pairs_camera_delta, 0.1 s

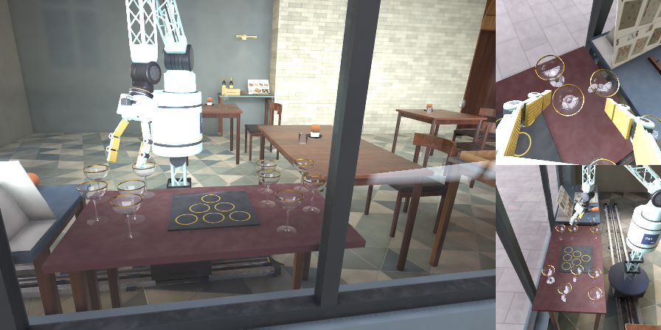R -449 -17 1129, -19 98 -7, -90 -15 40, 130. Base. Camera 1340, 3 -95 -31

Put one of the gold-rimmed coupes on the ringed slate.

position x=+19 y=+3 z=-13 rotation rx=-0.3 ry=+4.0 rz=+2.3 | base forward=+0 left=+0 turn_left=+0.0
